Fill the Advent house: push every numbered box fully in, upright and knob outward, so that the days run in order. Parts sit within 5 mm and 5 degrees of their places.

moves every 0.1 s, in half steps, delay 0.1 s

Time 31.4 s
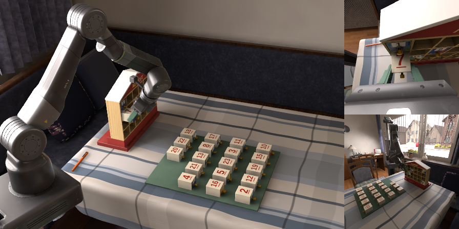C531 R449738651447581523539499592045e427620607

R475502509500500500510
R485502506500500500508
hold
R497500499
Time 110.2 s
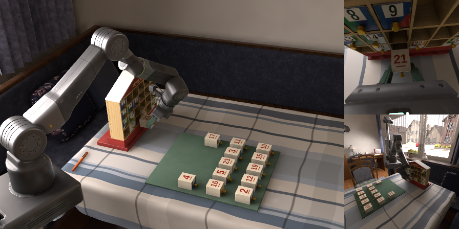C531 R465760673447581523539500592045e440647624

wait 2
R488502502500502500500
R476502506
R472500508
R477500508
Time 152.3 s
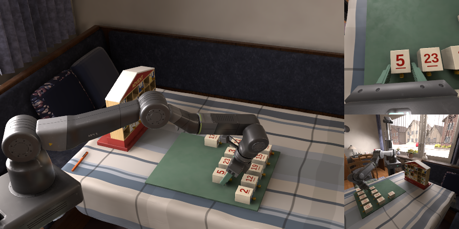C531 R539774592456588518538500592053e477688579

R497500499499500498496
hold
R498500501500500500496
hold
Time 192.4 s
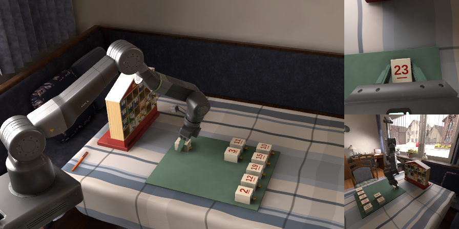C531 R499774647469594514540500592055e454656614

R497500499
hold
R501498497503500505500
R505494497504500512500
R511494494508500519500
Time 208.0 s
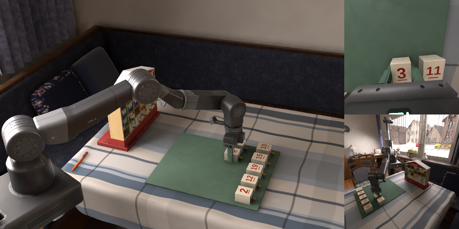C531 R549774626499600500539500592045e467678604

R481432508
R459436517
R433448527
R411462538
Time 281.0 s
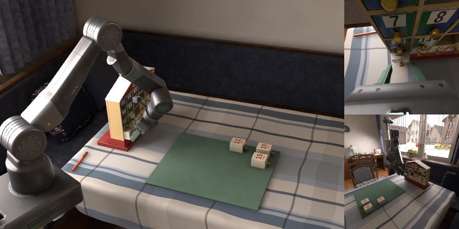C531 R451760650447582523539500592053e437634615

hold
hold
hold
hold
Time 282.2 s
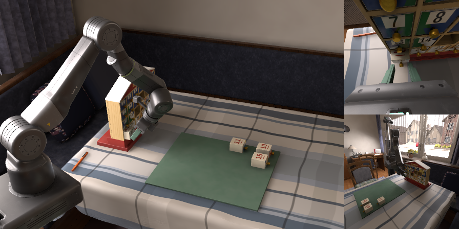C531 R451760650447581523540500592033e437634615

R500502500500500500496
hold
R499502498500500500496
hold
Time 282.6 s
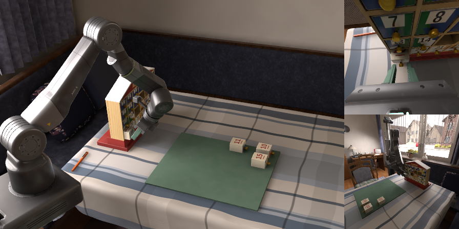C531 R451760650447581523539500592025e437634615

R497500499502500499496
hold
hold
R497502499
R487502505
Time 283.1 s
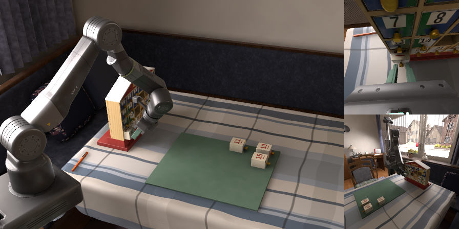C531 R451760650447581523539499592021e437634615

R476502510
R470500511
R470500511
R473500510
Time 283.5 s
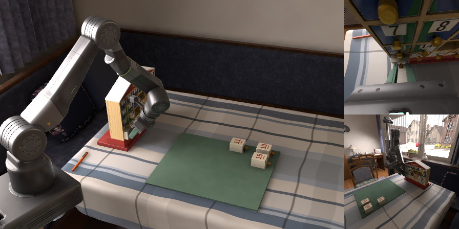C531 R447760652447582523539499592021e435633616

R480502506
R488502504
hold
hold
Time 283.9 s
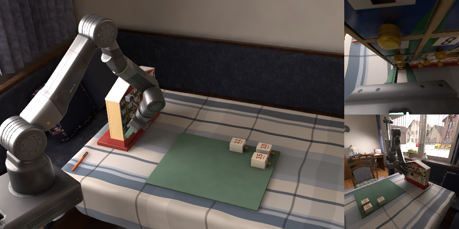C531 R443760653447582523539499592021e433632617

hold
R518500491499500498534
R544500481498500496500
R575498476495500491500
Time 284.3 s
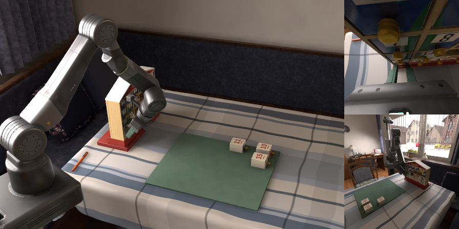C531 R446760652448582523539499592021e433632617

R598492475493500483500
R610486480491500478500
R612484486490500476500
R614482489489500474500
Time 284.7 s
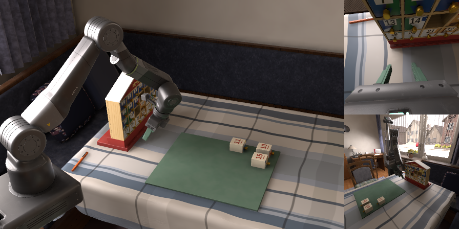C531 R468758648458589518539500592055e438633613

R615480491488500473500
R615480491489500470500
R615480491488500468500
R616480493488500468500
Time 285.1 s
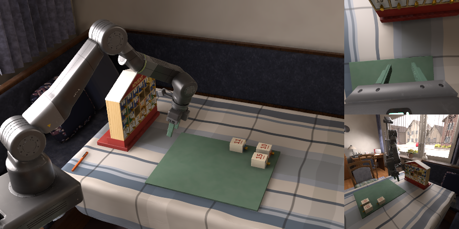C531 R493753645477597510539500592055e442636611

R617482495488500468500
R619486494488500468500
R619488494488500468500
R620494495487500471500
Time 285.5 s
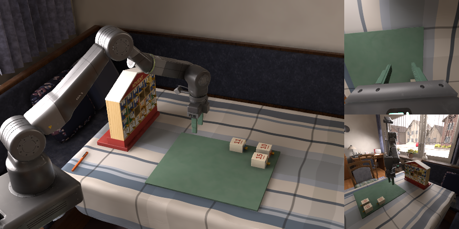C531 R519750644500600500539500592055e446641612

R618498496487500471500
R614508496489500472500
R606518496490500473500
R588534496491498480500
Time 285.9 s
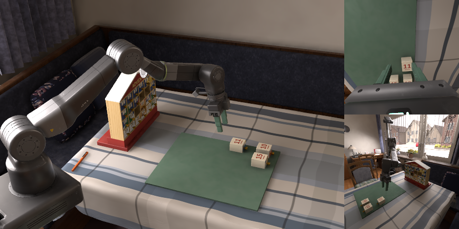C531 R544750643520598491539500592055e453655614

R564544498493498483500
R536542499495500487500
R514536501497500490500
R504526503
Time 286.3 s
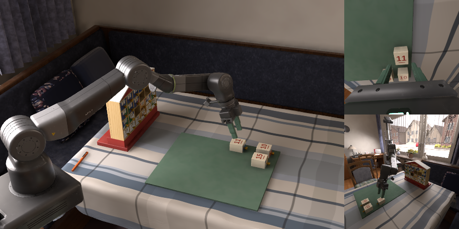C531 R557758642530595487539501592055e459672616

R500516500
hold
R497504499
hold
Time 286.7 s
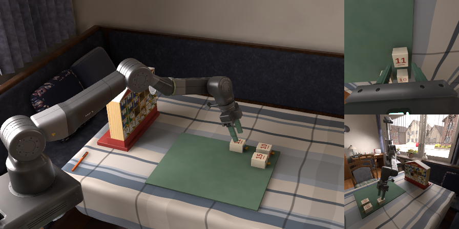C531 R557761642531594487539500592055e459674616

hold
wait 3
R496498500
hold
hold
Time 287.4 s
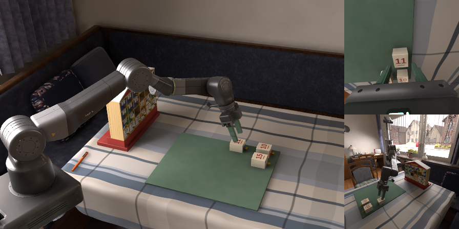C531 R557761643531594487539500592055e459674616

hold
R501516497
R502534495499502498500
R502548495
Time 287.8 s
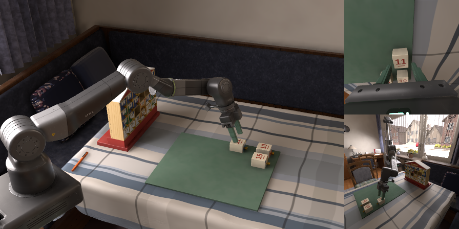C531 R557764642531594487539500592055e460675616

R499548498
R497540499
R497528499502500499500
R497514499
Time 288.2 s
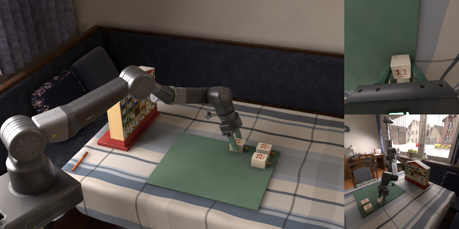C531 R558773642532594486539500592055e461682617

hold
hold
R497500499500500500496
hold
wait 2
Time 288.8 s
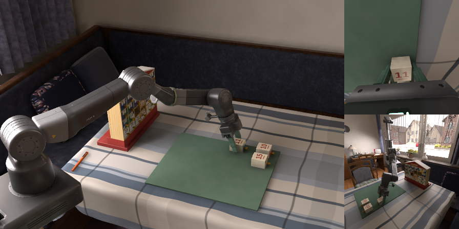C531 R557774642532594487539500592055e461683617

R498500501500500500496
hold
R497500499500500500496
hold
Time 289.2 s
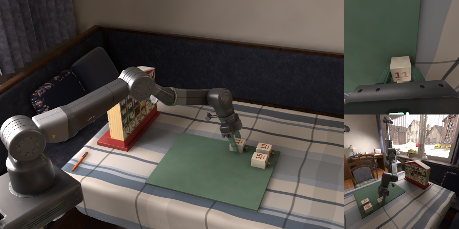C531 R557774642531594487539500592045e461683617

R499500498500500500496
hold
R497500499
hold
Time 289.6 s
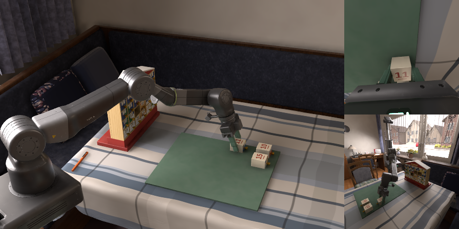C531 R558774642531594487539500592045e461683617

hold
hold
R497478499
R497456499
R494438501
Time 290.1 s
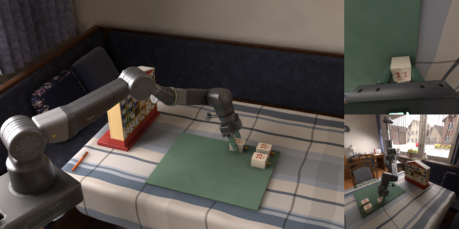C531 R557773642531594487539500592045e461682617

R485436501
R465438503
R443448503
R420458506
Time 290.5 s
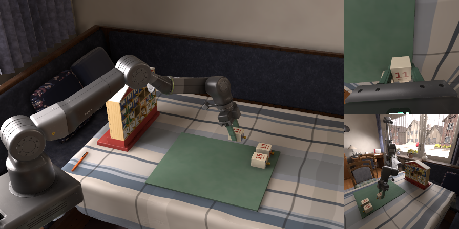C531 R554759642531594487539500592045e458669616

R403470509
R396484508
R396496508
R396508508
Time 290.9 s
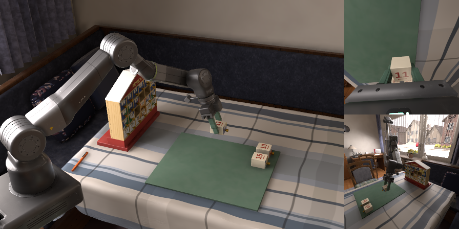C531 R538752644532594487539500592045e447648617

R396518508
R402530507
R411538507
R430546505
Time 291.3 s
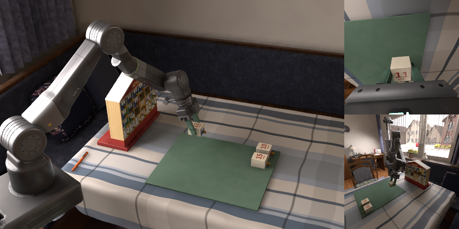C531 R513756646532594487539500592045e437638620

R450548504
R471544502
R486536499
R492526498
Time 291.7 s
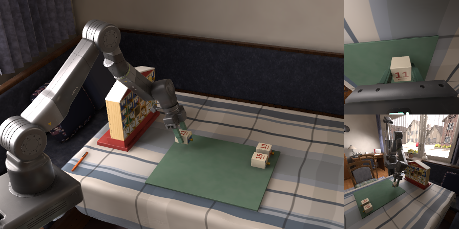C531 R502764647531594486539500592045e434640624

R497516499
hold
R499502498
hold
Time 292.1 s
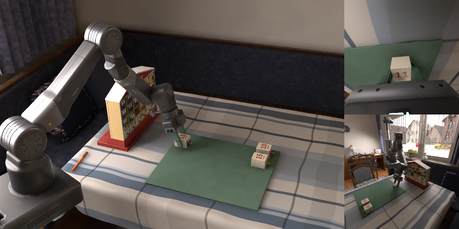C531 R501769647531594487539500592045e435642625

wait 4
R500502500
hold
R499502498
hold
R499500498
R499502498
R499510498
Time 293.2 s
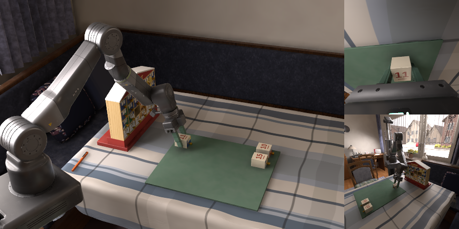C531 R501769647531594487539500592045e435642625

R498520496
R498522496
R499518498500502500510
hold
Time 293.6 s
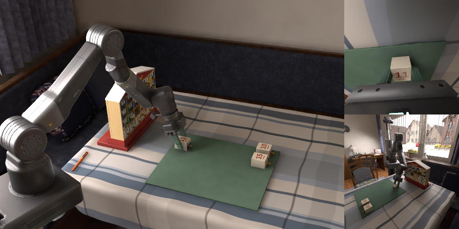C531 R501773646531594486539500592045e436645626

hold
hold
hold
hold
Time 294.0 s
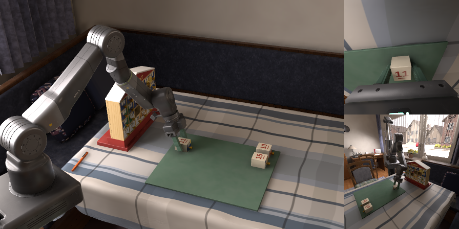C531 R501774646531594486540500592055e437645626

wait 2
R499502498504500507500
R501500497507500514500
R503498496510500524500
R503500496512500532500
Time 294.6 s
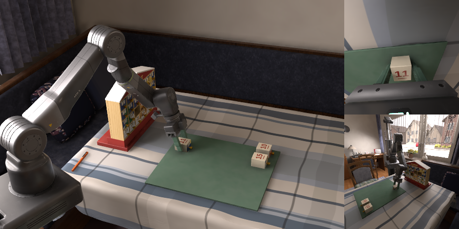C531 R501774646526596489540500592055e438645625

R502500499514500535500
R501500497517500536500
R501498497517500536500
R502498499517498536500
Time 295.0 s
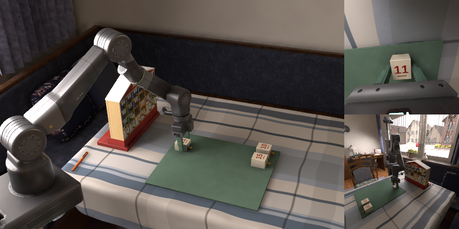C531 R502774646501600499540500592055e444647620

R500500500517498536500
R502500499514500535500
R501500497514500535500
R501502497516500535500
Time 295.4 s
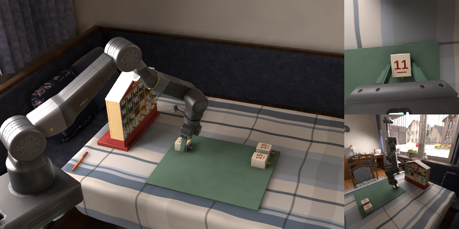C531 R502773646475596511539500592055e453655614

R503502496515500533500
R503500496513500529500
R501500497509500520500
R499502498505502513500
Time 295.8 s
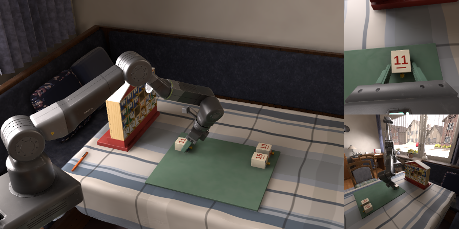C531 R503773645452585521539500592055e461666610

hold
R498500501501500502500
hold
R497502499500500500496
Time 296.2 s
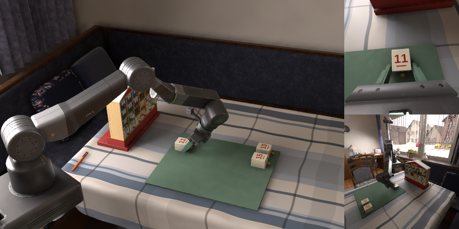C531 R503773645447582523540500592055e463670609

R497502499
hold
hold
hold
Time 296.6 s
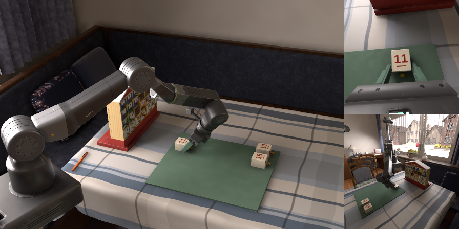C531 R503773645447581523540500592055e463670609

R497500499500500500496
hold
R500500500500500500496
hold
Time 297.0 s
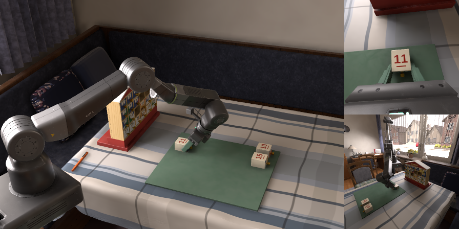C531 R503773645447581523540500592047e463670609

R497502499
hold
R497500499500500500496
hold
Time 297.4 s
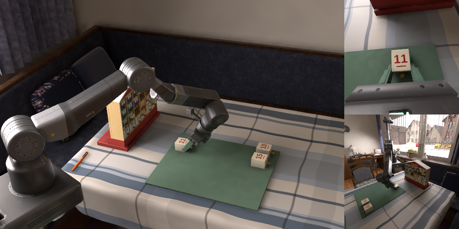C531 R503773645447581523540500592045e463670608

hold
R496480502
R497456506
R492436523
R484430542
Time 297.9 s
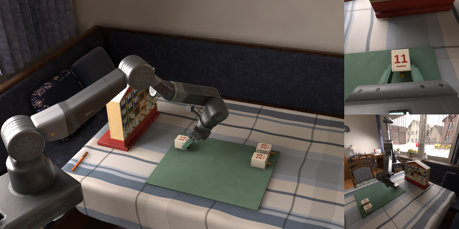C531 R503769646447581523540500592045e462667608

R478434566
R473442582
R468446589
R467450592
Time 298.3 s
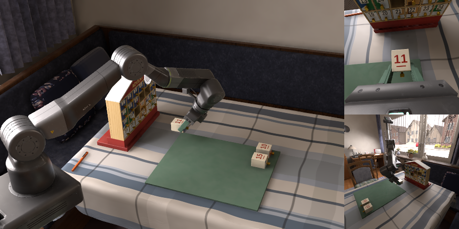C531 R500756656447581523540500592045e456660614

R467452592
R465456591
R458460588
R452464580
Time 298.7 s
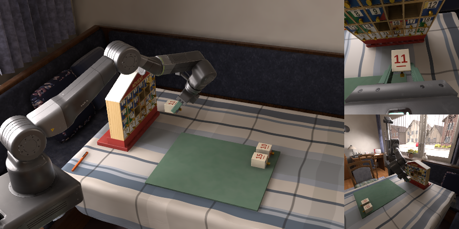C531 R492744679447581523540501592045e449659622

R448474564
R447484546
R455494531
R466498518
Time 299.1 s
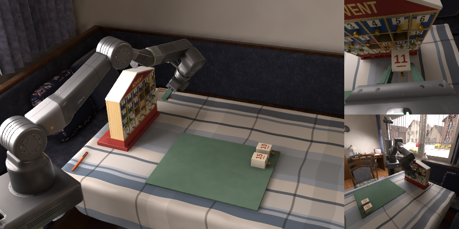C531 R482738694447581523540500592045e442657629

R477500508
R486502503
R494502501
R497500499
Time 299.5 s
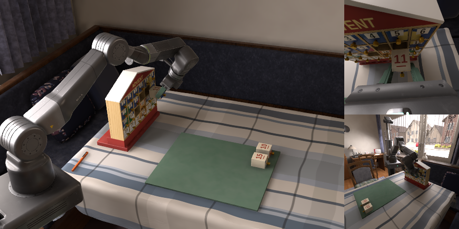C531 R476738697447581523540500592045e439654630

hold
hold
hold
R488500502502498499500
R474500507
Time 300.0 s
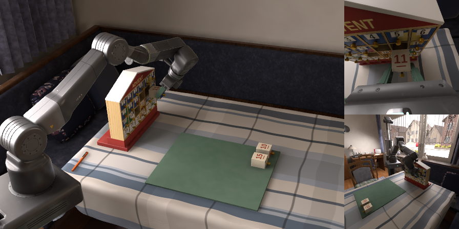C531 R476738697447581523540500592045e439654630

R472500508500498500500
R478500505
R486500503
hold
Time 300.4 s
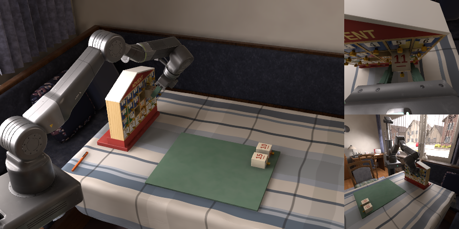C531 R471737699446581522538500592045e436652631

hold
hold
R486502503
R475502509
R472500511
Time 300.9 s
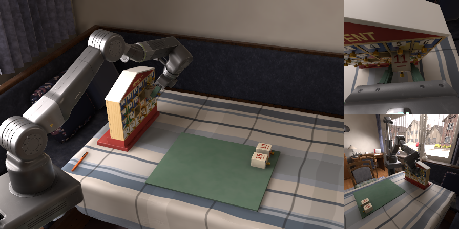C531 R470737699446581523538500592045e436651631

R475500509500500500510
R484500504500500500508
hold
hold
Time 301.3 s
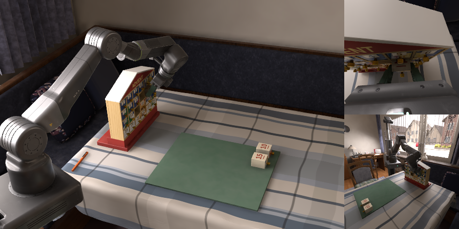C531 R466737701446581522539500592051e433649632

R501502497
R514502493
R527502488
R528502485500502500500
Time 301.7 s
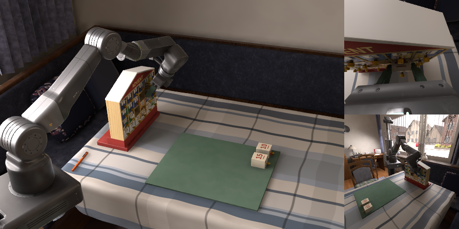C531 R466738701446581522539500592053e434650632

R523502488
R513502491
hold
hold
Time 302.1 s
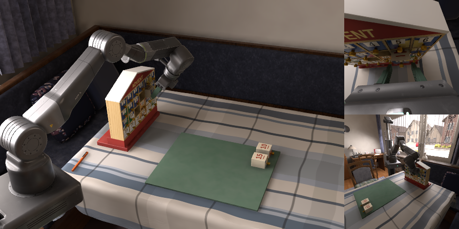C531 R471738698447581523539500592053e437652631

R497500499500500500496
hold
hold
hold
R499502498500500500496
